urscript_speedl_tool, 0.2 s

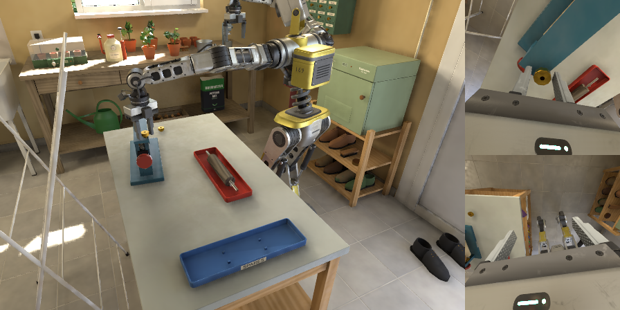R 13 307 1770, 0 100 0, 76 0 64, 110. L -327 523 1037, 0 100 0, 66 0 75, 42. Base. Camera 720, 0 51 86, 100 0 0

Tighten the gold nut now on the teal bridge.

speedl(in_tool([0.000, 0.000, 0.000, 0.00, 0.00, 0.00]), a=5) # right
rq_move(0) # right
speedl(in_tool([-0.002, 0.000, -0.001, 0.01, 0.00, -2.13]), a=5) # left
rq_move(158) # left
set_base([0.000, 0.000, 0.00])
